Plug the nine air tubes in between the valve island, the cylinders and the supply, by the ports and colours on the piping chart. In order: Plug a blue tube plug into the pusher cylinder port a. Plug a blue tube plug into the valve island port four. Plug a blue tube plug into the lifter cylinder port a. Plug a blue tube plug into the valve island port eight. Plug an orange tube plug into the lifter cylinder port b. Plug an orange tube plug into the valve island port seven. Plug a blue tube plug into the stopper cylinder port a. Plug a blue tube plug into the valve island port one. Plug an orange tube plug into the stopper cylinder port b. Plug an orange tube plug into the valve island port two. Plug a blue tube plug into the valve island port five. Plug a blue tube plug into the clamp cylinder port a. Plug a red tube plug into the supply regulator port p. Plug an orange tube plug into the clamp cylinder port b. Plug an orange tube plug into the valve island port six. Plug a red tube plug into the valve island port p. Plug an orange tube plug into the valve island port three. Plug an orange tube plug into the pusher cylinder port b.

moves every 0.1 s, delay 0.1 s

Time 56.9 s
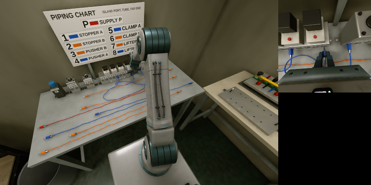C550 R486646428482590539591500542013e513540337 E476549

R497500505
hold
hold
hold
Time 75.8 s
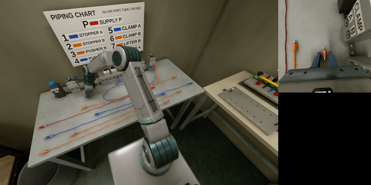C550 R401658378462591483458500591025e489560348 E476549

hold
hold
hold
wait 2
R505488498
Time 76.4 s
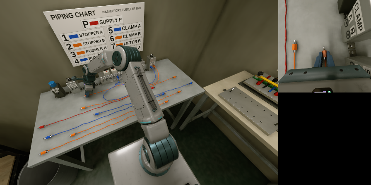C550 R401658378462591483458500591013e489560348 E476549

R511475496500501500500
R519464496500507500500
R526462497499512500500
R530468502499516500500
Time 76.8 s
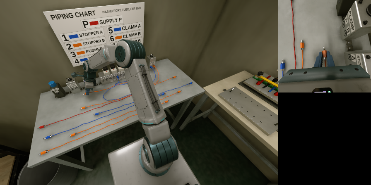C550 R407647376461591485464500593013e493553344 E476549

R533478506500518500500
R534489510500520500500
R536494512500520500500
R537497514500519500500
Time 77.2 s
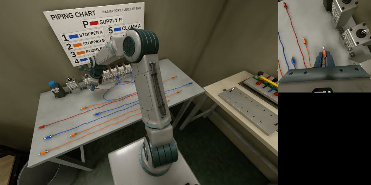C550 R420639379458591496490500600013e503541335 E476549

R536499515500519499500
R536499515500520499500
R536499515500520500500
R536499515500519500500
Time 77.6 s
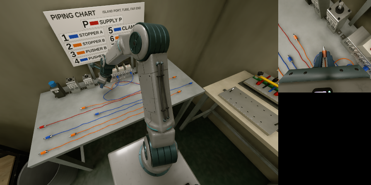C550 R436638385459591508519500598013e509535329 E476549

R536500515500519500500
R536500515500520499500
R536500514500520499500
R535499514500519500500
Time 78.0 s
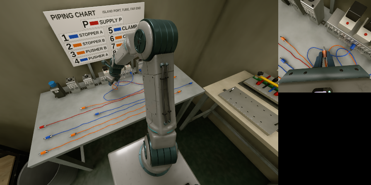C550 R451638392463591519545500589013e513531324 E476549

R536500515500519500500
R536499515500520500500
R536500515500520499500
R535500515500519499500
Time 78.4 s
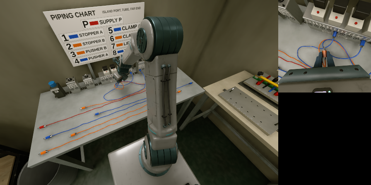C550 R466638398469591528569501573013e514529320 E476549

R535500517500519500500
R534503522501519500500
R531507528501518499500
R517514533500513499500
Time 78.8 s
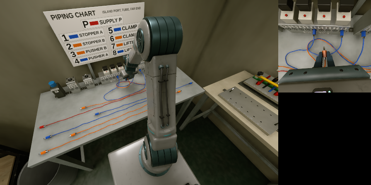C550 R480639406478591536586500551013e514529320 E476549

R503517535500507500500
R495515529500503500500
R494509520
R495504511
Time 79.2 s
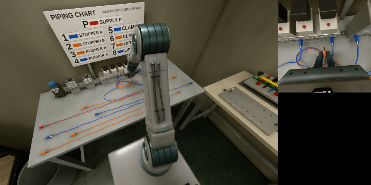C550 R482645419482591537590500543013e510535329 E476549

R497503507
R498502504
R499501502
hold
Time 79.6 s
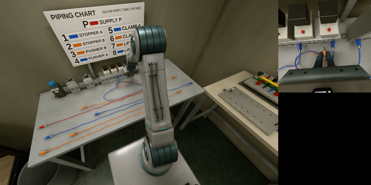C550 R480646421482591538590500543013e509537333 E476549

R500500500
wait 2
R499500504
R498500508500501500500
R497502509
R497502507500500500500
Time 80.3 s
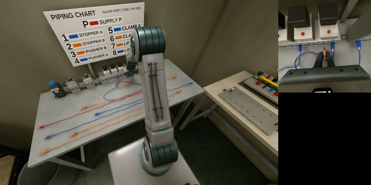C550 R480646423482591538591500542013e508538334 E476549

R498502505
R498501504
R498500505
R498499505
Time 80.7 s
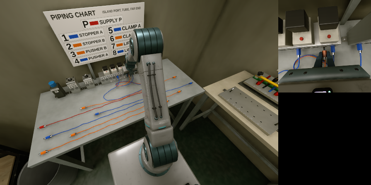C550 R479647426482591538591500542013e508540336 E476549

R498500504
R498500503
hold
hold
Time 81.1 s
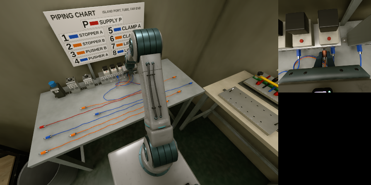C550 R478647427483591537591500542013e507541337 E476549

R497500505
R496500508
R495500509
R495500510
R495500510
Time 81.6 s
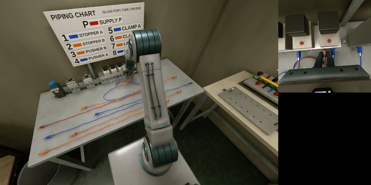C550 R478647428483592536591500542013e506542338 E476549

R495500509
hold
hold
R498500504
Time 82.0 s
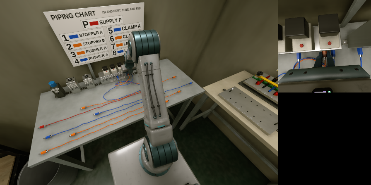C550 R477647429483592536591500542013e506542339 E476549

R499500501
R500500500
R500500499
hold
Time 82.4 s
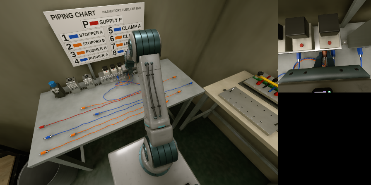C550 R478647428483591537591500542013e506542338 E476549

hold
R500500500500500500510
R500498500500500500507
R502490496
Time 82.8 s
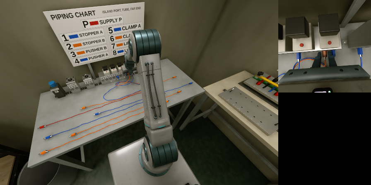C550 R478647428483591538591500542023e507542337 E476549

R505482489500500500505
R506478474500498500500
R504479462500495500500
R498485456500489500500
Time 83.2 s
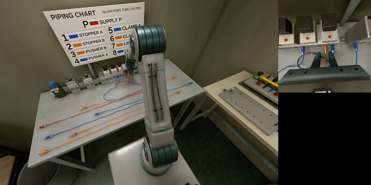C550 R479640421482591538590500544025e508537331 E476549

R492492457500484500500
R486497461499481500500
R482499464499480500500
R481500466499480500500
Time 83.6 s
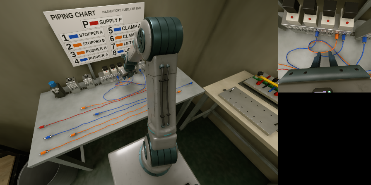C550 R475636404474591533578500563025e515529321 E476549

R480500467500480501500
R479501467500480501500
R479501468500480500500
R478501468499480500500
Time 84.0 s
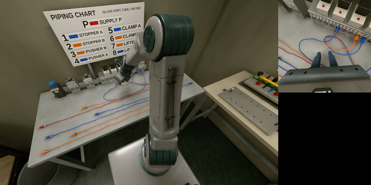C550 R467637390465591524556500583025e518527317 E476549

R479502468499480500500
R479502468500480500500
R479501468500481500500
R479501467500481501500e497499496
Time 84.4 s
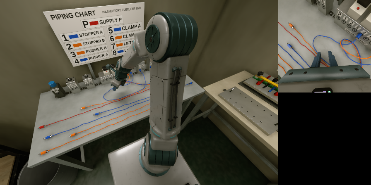C550 R458637377460591513530499595025e519526315 E476549

R479501467499480501500
R479501467499480500500
R480501469500480500500
R480501468500480500500
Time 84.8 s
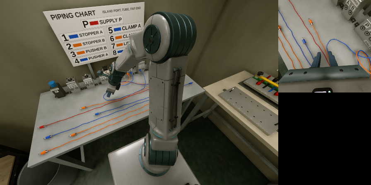C550 R449638363458591501503500600025e518526314 E476549

R480502468500481500500
R479503467499481500500
R479506468499481500500
R478511469500483501500
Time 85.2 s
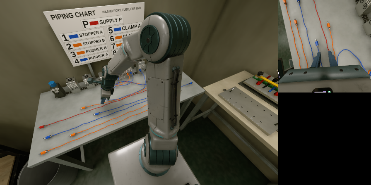C550 R440639350460591489475500597025e516526315 E476549

R478517471500487501500
R484518479500493500500
R490516489
R495511496
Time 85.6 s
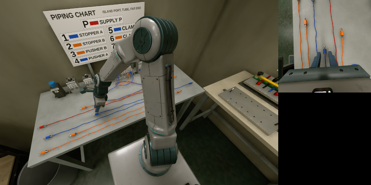C550 R433645339461591483460500592025e512529320 E476549

R498507499
R499504500
R499503499
hold
